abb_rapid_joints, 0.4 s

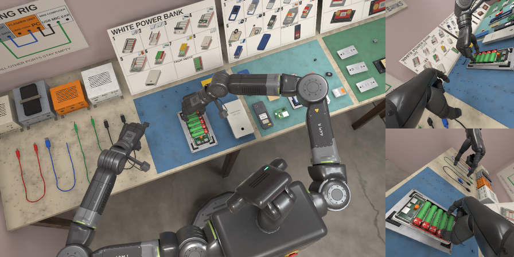R joints 109 18 -108 83 123 -43 -35, 517 55 44, 1 1 -100, 6 100 1, 22, tips 17 20 124, 21 72 125, 6 43 74, -10 40 66, -21 39 59. L joints 130 80 -122 119 97 -34 -4, 482 266 102, 20 -17 -97, -74 62 -26, 50, tips 15 -3 125, 16 -91 125, 7 -44 74, -10 -40 66, -22 -39 59. Torso joints 187. Base. Camera 55 209 1279, 32 -10 -94, -34 -94 -1
T_ROB_R: MoveAbsJ [109.3,17.6,-108.4,82.9,122.6,-43.2,-35.3], vmax, fine, tool0;
T_ROB_R: g_MoveTo 22.4;
T_ROB_R: Set_thumb [16.9,20.0,124.1];
T_ROB_R: Set_index [21.5,71.7,125.1];
T_ROB_R: Set_middle [6.1,43.2,73.9];
T_ROB_R: Set_ring [-9.7,40.0,65.8];
T_ROB_R: Set_little [-21.4,38.9,59.4];
T_ROB_L: MoveAbsJ [129.6,79.5,-122.0,118.9,96.9,-33.9,-4.0], vmax, fine, tool0;
T_ROB_L: g_MoveTo 49.8;
T_ROB_L: Set_thumb [15.3,-2.7,124.6];
T_ROB_L: Set_index [15.6,-91.3,125.4];
T_ROB_L: Set_middle [6.5,-43.6,73.8];
T_ROB_L: Set_ring [-9.8,-40.0,66.0];
T_ROB_L: Set_little [-21.6,-39.3,59.0];
Set_torso [186.5];
Set_base [0.0,0.0,0.0];

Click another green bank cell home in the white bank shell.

T_ROB_R: MoveAbsJ [109.4,18.1,-107.9,83.4,122.4,-43.8,-35.1], vmax, fine, tool0;
T_ROB_R: g_MoveTo 21.9;
T_ROB_R: Set_thumb [16.6,21.4,124.3];
T_ROB_R: Set_index [20.4,73.0,125.2];
T_ROB_R: Set_middle [6.1,43.3,73.4];
T_ROB_R: Set_ring [-9.7,40.0,66.0];
T_ROB_R: Set_little [-21.0,39.2,59.6];
T_ROB_L: MoveAbsJ [129.8,79.6,-121.9,118.9,97.0,-34.1,-4.0], vmax, fine, tool0;
T_ROB_L: g_MoveTo 50.1;
T_ROB_L: Set_thumb [15.3,-2.6,124.6];
T_ROB_L: Set_middle [6.5,-44.0,73.2];
T_ROB_L: Set_ring [-10.0,-39.9,65.3];
T_ROB_L: Set_little [-20.8,-39.3,58.5];
Set_torso [185.4];
Set_base [-0.1,-0.1,0.0];
